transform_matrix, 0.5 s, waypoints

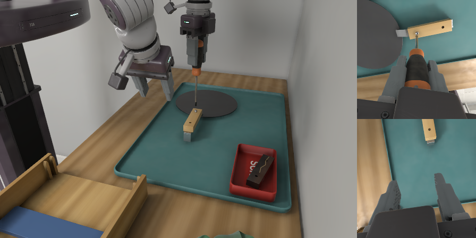R 493 -128 205, -1 48 -88, 100 0 -1, 52. L 533 82 223, 0 0 -100, -38 -92 0, 30. Base. Camera 713 -659 456, -26 83 -49, 95 30 0
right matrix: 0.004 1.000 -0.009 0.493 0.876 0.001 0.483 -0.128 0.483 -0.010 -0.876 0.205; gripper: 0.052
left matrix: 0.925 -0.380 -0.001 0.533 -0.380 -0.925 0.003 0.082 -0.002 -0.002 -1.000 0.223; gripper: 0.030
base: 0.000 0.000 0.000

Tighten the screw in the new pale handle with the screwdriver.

left matrix: 0.748 0.664 -0.002 0.534 0.664 -0.748 0.001 0.078 -0.001 -0.002 -1.000 0.224; gripper: 0.021
